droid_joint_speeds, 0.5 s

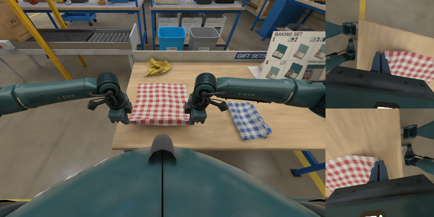R joints 77 40 -94 113 -105 82 -14, 394 -128 89, 2 1 -100, -100 3 -2, 2. L joints 74 46 -91 114 -106 83 -21, 397 163 89, 1 -1 -100, 100 0 1, 2. Torso joints 423. Base. Head 0 52. Camera 105 0 545, 62 0 -78, 0 -100 0

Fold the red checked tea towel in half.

[0.25, 0.07, 0.19, 0.22, 0.20, 0.23, 0.11, 1.00, 0.24, 0.05, 0.19, 0.21, 0.21, 0.25, 0.11, 1.00, 0.000, 0.000, 0.000, 0.000, 0.00, 0.00]
